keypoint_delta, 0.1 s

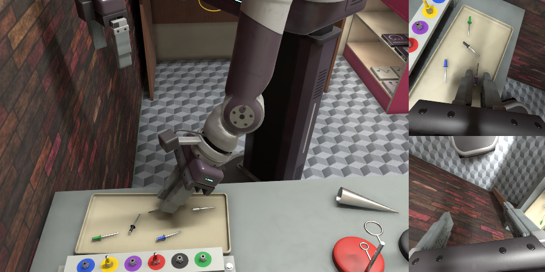R -191 346 677, 0 100 0, 64 0 -77, 94. L -65 512 423, -57 81 -15, -26 -1 97, 19. Camera 542, 0 65 76, 100 0 0

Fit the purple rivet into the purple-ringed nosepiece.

R500500500500500500500500500 L501505500499500500499500500
